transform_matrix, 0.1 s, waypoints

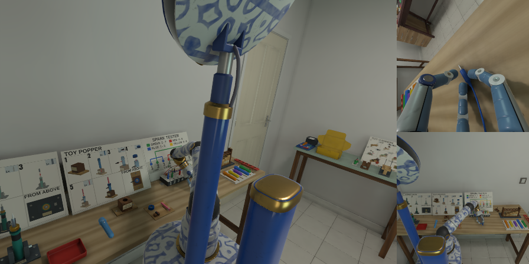R 427 -383 23, -66 -31 -69, 62 30 -73, 23, tips 0 -19 147, 17 10 147, -17 10 147. Base. Camera -317 469 711, 66 -69 -29, -69 -71 13
matrix: -0.433 0.618 -0.656 0.427 0.901 0.298 -0.314 -0.383 0.002 -0.727 -0.686 0.023; gripper: 0.023; thumb: 0.000 -0.019 0.147; index: 0.017 0.010 0.147; middle: -0.017 0.010 0.147
base: 0.000 0.000 0.000

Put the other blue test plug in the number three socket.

matrix: -0.419 0.627 -0.656 0.425 0.908 0.286 -0.306 -0.384 -0.004 -0.724 -0.690 0.013; thumb: 0.000 -0.020 0.146; index: 0.017 0.012 0.147; middle: -0.017 0.012 0.147
